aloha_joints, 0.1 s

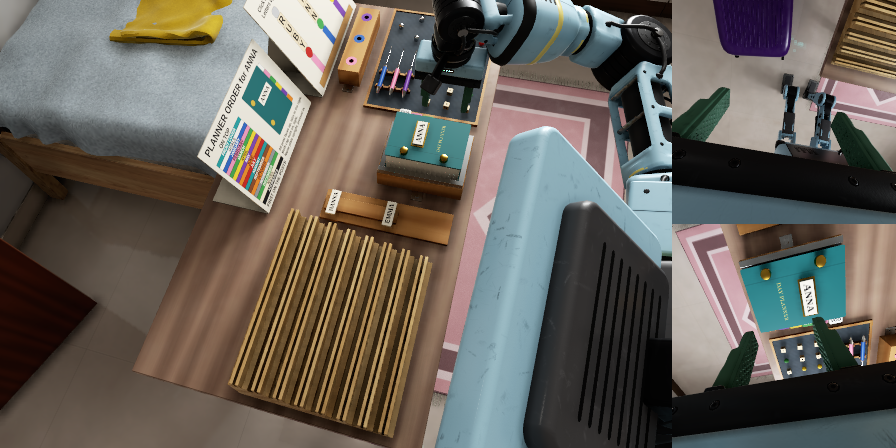R joints 101 83 -51 104 -86 110 -71, 417 -505 213, 0 2 -100, 100 2 0, 60. L joints 8 136 58 112 139 -95 56, 370 225 389, 0 0 -100, 0 -100 0, 110. Torso joints 366. Base. Camera 356 151 1036, 20 -40 -89, -95 -29 -9
[0.140, 2.372, 1.018, 1.948, 2.421, -1.652, 0.976, 1.00, 1.760, 1.450, -0.887, 1.808, -1.509, 1.920, -1.231, 0.54, 0.366, 0.000, 0.000, 0.000]

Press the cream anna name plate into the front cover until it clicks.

done
